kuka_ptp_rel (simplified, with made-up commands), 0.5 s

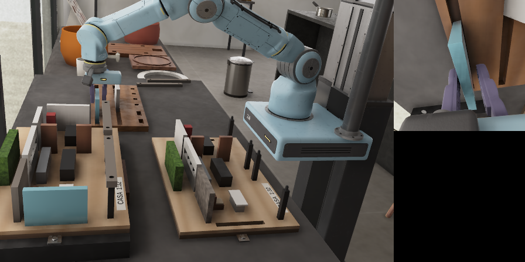R joints -13 59 -27 66 7 71 55, 714 -2 67, 0 0 -100, -100 0 0, 22. Torso joints 497. Base. Camera 719 1223 508, -24 -89 -40, -97 22 11

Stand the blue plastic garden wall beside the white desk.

PTP_REL {A1 -0.08, A2 -0.31, A3 0.06, A4 1.06, A5 0.32, A6 -0.81, A7 -0.04}
GRIP(8.5)
